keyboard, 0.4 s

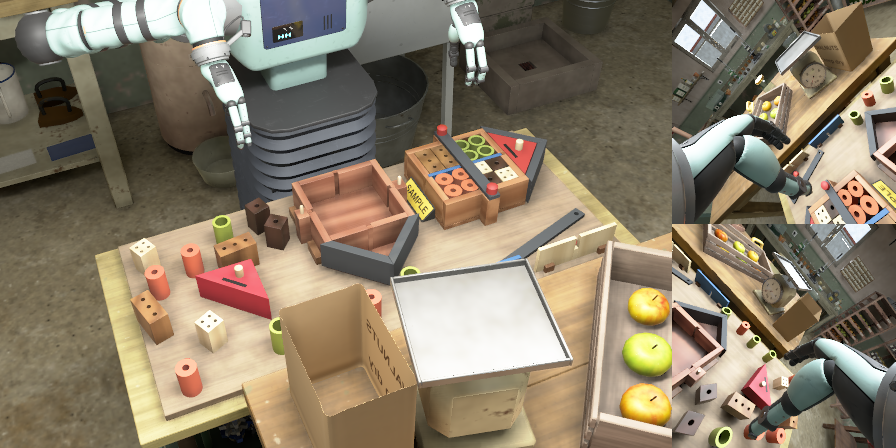R -205 790 1078, 0 100 0, 38 0 -93, 81, tips 13 -10 103, 18 89 104, 3 90 105. L 192 735 1140, 0 100 1, -38 -1 93, 53, tips 13 -4 105, 20 -68 106, 5 -71 105. Base. Camera 1107, -3 69 72, 100 4 0

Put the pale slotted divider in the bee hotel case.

L> d78 s49 x25 thumb 0 -13 0 index 0 8 0 middle 0 8 0
